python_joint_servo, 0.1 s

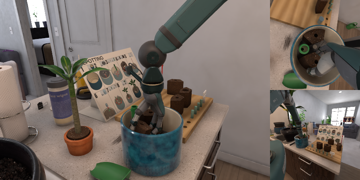R joints -58 46 89 45 151, 364 497 1023, 3 60 -80, -4 -80 -60, 45, tips 15 17 124, 24 77 125, 7 77 125. Torso joints 790. Base. Camera -84 759 1358, 82 -45 -36, -49 -87 -3
arm.servo_j([-1.016, 0.799, 1.559, 0.785, 2.631])
arm.gripper.move(0.045)
arm.move_thumb(0.015, 0.017, 0.124)
arm.move_index(0.024, 0.077, 0.125)
arm.move_middle(0.007, 0.077, 0.125)
torso.move(0.790)
base.move(0.000, 0.000, 0.000)

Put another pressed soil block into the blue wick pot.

arm.servo_j([-1.016, 0.798, 1.560, 0.785, 2.631])
arm.gripper.move(0.030)
arm.move_thumb(0.016, 0.026, 0.123)
arm.move_index(0.023, 0.071, 0.125)
arm.move_middle(0.007, 0.073, 0.124)
